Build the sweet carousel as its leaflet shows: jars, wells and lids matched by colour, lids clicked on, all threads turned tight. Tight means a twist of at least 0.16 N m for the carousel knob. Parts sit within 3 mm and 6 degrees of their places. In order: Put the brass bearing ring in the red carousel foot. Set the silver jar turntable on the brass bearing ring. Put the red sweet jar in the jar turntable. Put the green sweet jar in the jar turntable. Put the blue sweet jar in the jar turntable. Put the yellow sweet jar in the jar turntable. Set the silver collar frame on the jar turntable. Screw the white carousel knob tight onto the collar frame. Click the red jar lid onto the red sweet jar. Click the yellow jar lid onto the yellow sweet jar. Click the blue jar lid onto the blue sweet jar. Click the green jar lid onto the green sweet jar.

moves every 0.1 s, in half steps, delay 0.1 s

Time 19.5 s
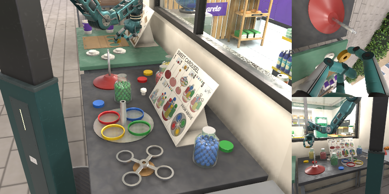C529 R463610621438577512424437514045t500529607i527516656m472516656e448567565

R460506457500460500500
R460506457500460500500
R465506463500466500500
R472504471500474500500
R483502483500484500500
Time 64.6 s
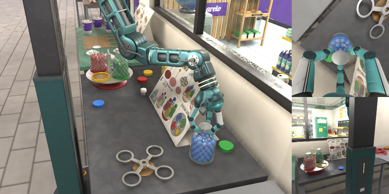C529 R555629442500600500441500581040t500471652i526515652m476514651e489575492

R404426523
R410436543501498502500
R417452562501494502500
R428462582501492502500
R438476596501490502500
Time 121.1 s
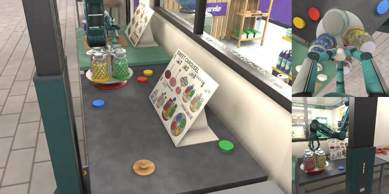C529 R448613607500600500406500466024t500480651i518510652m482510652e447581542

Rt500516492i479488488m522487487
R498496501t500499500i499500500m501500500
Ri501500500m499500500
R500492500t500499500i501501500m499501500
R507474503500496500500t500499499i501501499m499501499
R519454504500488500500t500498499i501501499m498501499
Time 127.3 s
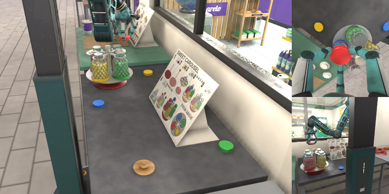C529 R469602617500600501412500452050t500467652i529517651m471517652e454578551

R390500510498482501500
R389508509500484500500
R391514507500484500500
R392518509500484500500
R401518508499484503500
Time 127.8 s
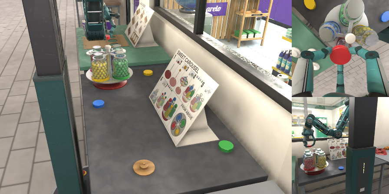C529 R440603619501600500420501439050t500467652i529517651m471517652e444577552

R419516505499488503500
R446510503501492502500
R477504502
hold
hold
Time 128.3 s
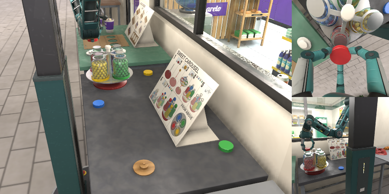C529 R425606620501600500425501433050t500467652i529517651m471517652e437575553

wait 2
Rm540476473
hold
R500500500
hold
Rm540475473
Rm540475473
R502504499m540475473
R515520494m540475473
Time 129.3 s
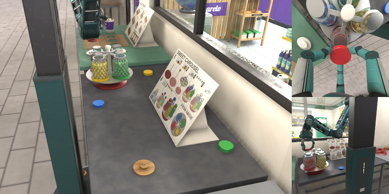C529 R425606620500600500425500433050t500467652i529517651m471517652e437575553

R531540488m540475473
R532546490m540475473
R522542492m540475473
R509534496m540475473
R502526499m540475473
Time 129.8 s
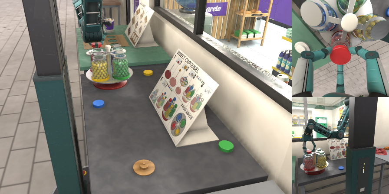C529 R431614618500600500425500433050t500467652i529517651m471517652e441578548

R500522500m540475473
R500518500m540475473
R502516499m540475473
R502512499m539475473
R503506501i462479477m539475473
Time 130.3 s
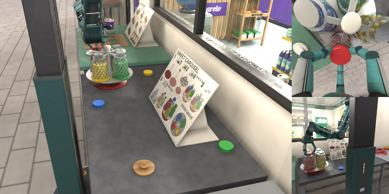C529 R431618618500600501425501433050t500467652i529517651m471517652e441579547

R502498499i462479477m539475473
R502492499i462479477m539475473
R500490500i462479477m539475473
R500490500i461479476m539475473
Ri461479476m539475473
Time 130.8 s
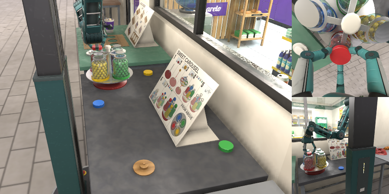C529 R431617618500600500425500433050t500467652i529517651m471517652e441579547

R502492499i461479477m539475473
Ri462479477m539475473
Ri461479476m539475473
R500496500t500525489i469483484m531480482
R500500500t500509497i489494496m512492496
R499504498t500499500i500500501m500500501
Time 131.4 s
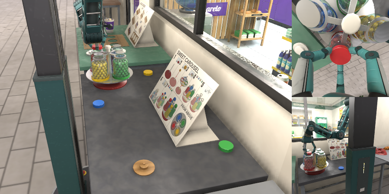C529 R431617618500600500425500433050t500467652i529517652m471517652e441579547

R501502497t500499500i501501500m499500500
R502494499t500499500i501501500m499501500
R507468503t500498499i501501499m499501499
R514440510t500495500i504502500m495503500
R539430524t500489500i509505500m490506499
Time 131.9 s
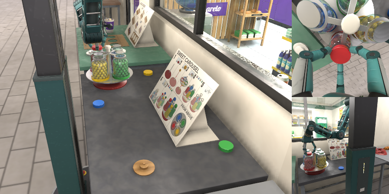C529 R431615618500600500425500433056t500464652i532518652m468518653e441578548

R565440538t500487501i512507500m488507500
R588462543t500490501
R600484545i506503500
R604502545t500498500
R603512543t500499500
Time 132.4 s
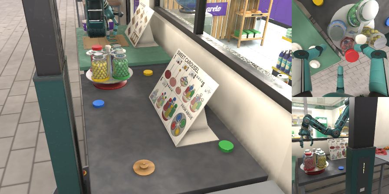C529 R448602627500600500425500433084t500450653i543525652m456525652e446574557

R601522540500498500500
R599532534
R600544528502498499500
R595554522502496499500
R591562515502494499500
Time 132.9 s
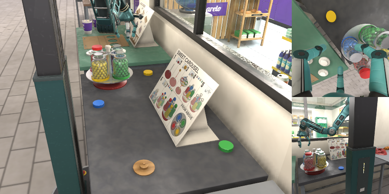C529 R474609637500600499426499432085t500449653i544526652m456525652e457571563

R589570509502494499500
R584576502502494499500
R579574501502494499500
R566566501502494499500
R552552498502494499500
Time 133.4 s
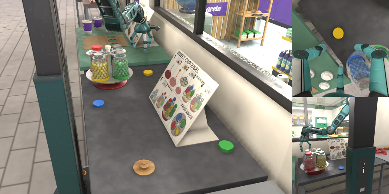C529 R497627640500600499430499429085t500449653i544526652m456525652e467569565

R528530498
hold
hold
R497500499502500499500
hold
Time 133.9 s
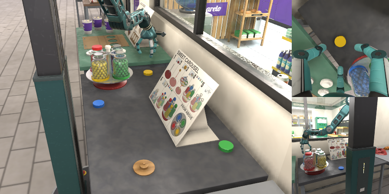C529 R504634640500600499432499427085t500449653i544526652m456525652e471567565

R500502500
R500510500e500510500
R500524500e500524500
R500540500e500538500
R500550500e501544502
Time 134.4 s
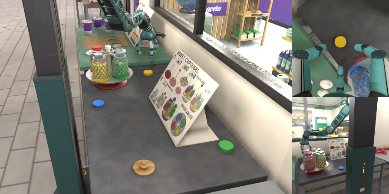C529 R504636640500600500432500427085t500449653i544526652m456525652e471570565

R500554500e501544502
R500548500e500542500
R500544500e500542500
R500542500e500544500
R500544500e500546500
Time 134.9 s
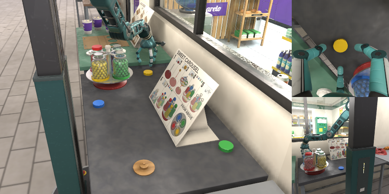C529 R504649640500600500432500427085t500449653i544526652m456525652e471581565

R500536500e499548498
R500522500e501538497
hold
hold
hold
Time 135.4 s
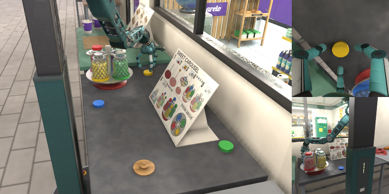C529 R504656640500600500432500427085t500449653i544526652m456525652e471591565

hold
hold
R500522500t500505500i496497500m504497500
R502542499
R501546497t500505500
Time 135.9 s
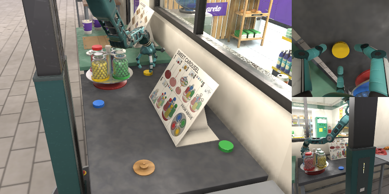C529 R504659640500600500432500427081t500451653i543525652m457525652e471590565

R500534500t500503500i496498500m504498500
R500520500t500514497i482490496m518490496
Rt500504499i496498499m504498499
Rt500498500i502501500m498501500
Ri508505502m492505502
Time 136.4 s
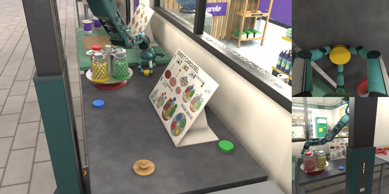C529 R504665640500600500432500427058t500461651i532518651m468518651e472588567

hold
Rt500503501i498499501m502499501
Rt500505500i496498500m504498500
Rm504497500
Rt500505500i496497500m505497500
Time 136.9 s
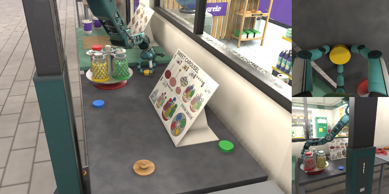C529 R504665640500600500432500427065t500460653i536521652m465520653e472589567

Rt500505500i496498500m505497500
Rt500505500i496498500
Rt500505500i496498500m505497500
Rt500500499i496498500m501500500
Rt500506498i492496498m508495497
Rt500520493i476486490m525486489
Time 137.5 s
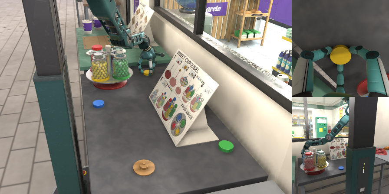C529 R504665640500600500432500427055t500465653i531518653m469518653e472589567

Rt500532486i464479478m538478477
Rt500534483i460477474m541476473
R500494500t500534484i461478475m540477474
R500468493500502500500i462478476
R499438484500506500500t500533484
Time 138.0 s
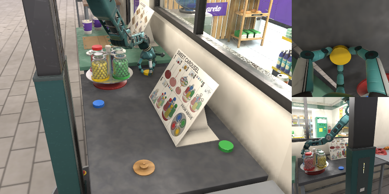C529 R504665640500600500432500427050t500467652i529516651m471517652e472589567

R498416472500508500500
R495408462500510500500
R494408453498514501500
R495408447498516501500
R497410446498516501500
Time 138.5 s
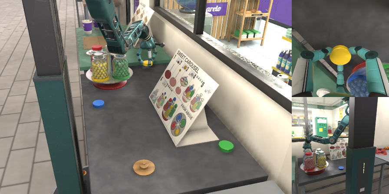C529 R503645632500600501426501432050t500467652i529517651m471517652e469595558

R496412445498518501500
R496412445498518501500
R497412443498518501500
R497412443497518502500
R499416445496518501500
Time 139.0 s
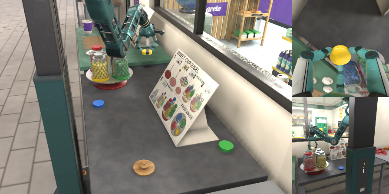C529 R502622618500600501417501444050t500467652i529517651m471517652e468598554

R499428452497516499500
R498444462498512501500
R498468480498508501500
R500488493
hold
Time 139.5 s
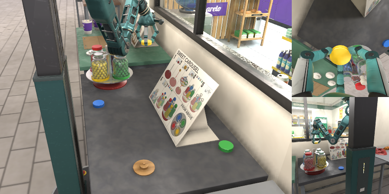C529 R502606607500600501411500455050t500467652i529517651m471517652e470596557

hold
hold
Rm540476474
B494500500
Rm540476474 B483500500
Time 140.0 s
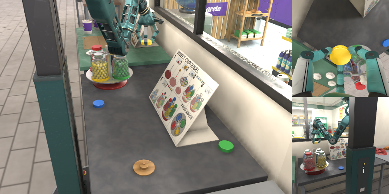C529 R502606607500600500411500455050t500467652i529517651m471517652e470596557

Rm540476474 B469500500
Rm540475474 B458500500
Rm540475474 B448500500
Rm540475474 B441500500
Rm539475474 B435500499
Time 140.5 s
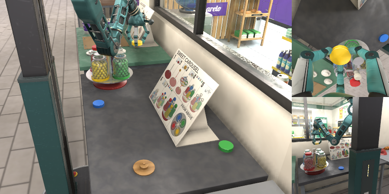C529 R486606604500600500411500455050t500467652i529517651m471517652e454596554

Rm539475474 B432500499
Rm539475474 B432500500
Rm539475474 B434500500
Rm539475474 B439500500
Rm539475474 B447500500
